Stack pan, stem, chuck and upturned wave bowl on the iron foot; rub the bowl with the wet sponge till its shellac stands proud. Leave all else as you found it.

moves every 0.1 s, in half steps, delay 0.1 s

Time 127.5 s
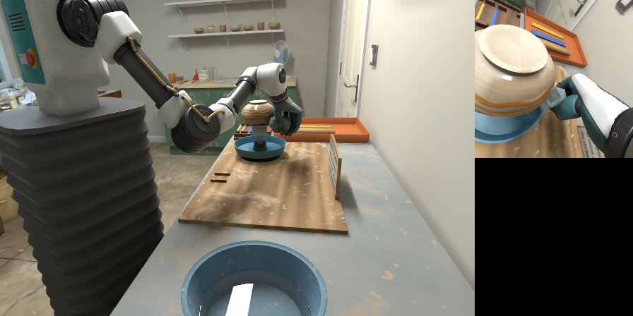C521 R535575503493600500566505575000t515547621i522559625m504555625r487551622l472554609e471547426

R431496438500542497500
R423492453500540497500
R482494494499508498500
R549496529497472500500
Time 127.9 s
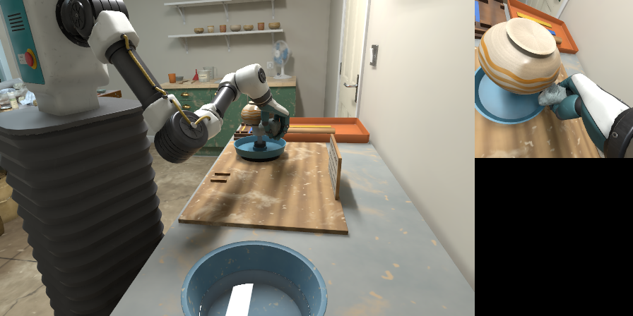C521 R523574493494600503582503558000t515547621i522559625m504555625r487551622l472554609e464548414

R579490561494454500500
R561484569495458497500
R513480518493488492500
R468478454492524491500
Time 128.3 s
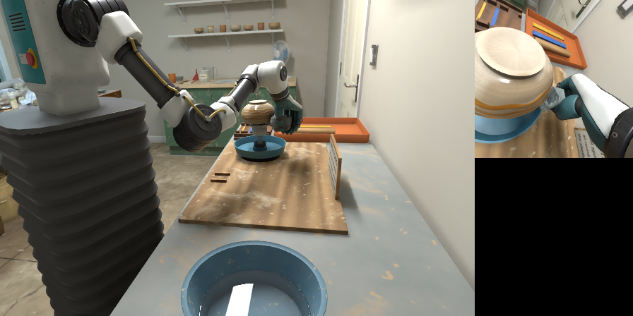C521 R536572503496600497564505577000t515547621i522559625m504555625r487551622l472554609e471547428

R429472429491542489500
R422464449489540491500
R479460491489510491500
R548458535488474492500
